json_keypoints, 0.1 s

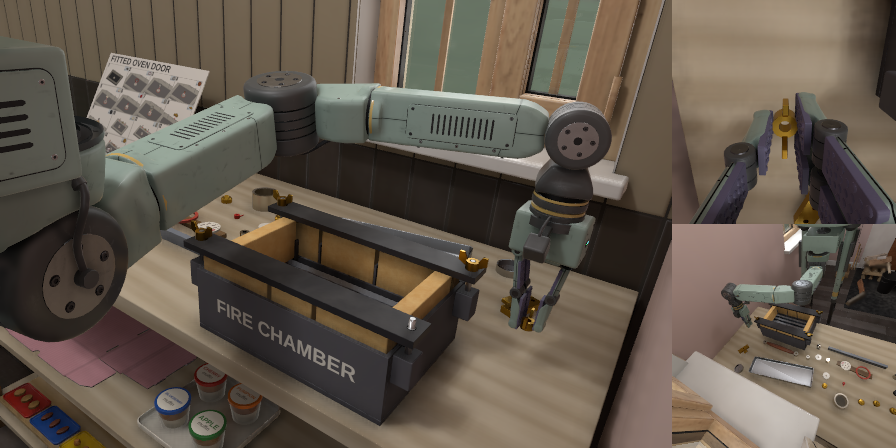R 699 -304 86, -1 0 -100, 1 100 0, 15. Base. Camera 57 -407 463, 76 51 -41, 57 -82 6
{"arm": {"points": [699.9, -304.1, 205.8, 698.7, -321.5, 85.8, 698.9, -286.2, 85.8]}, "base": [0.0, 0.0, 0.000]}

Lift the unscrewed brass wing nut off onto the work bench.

{"arm": {"points": [699.8, -303.7, 161.1, 699.2, -314.1, 41.2, 699.3, -294.1, 41.1]}, "base": [0.0, 0.1, 0.000]}
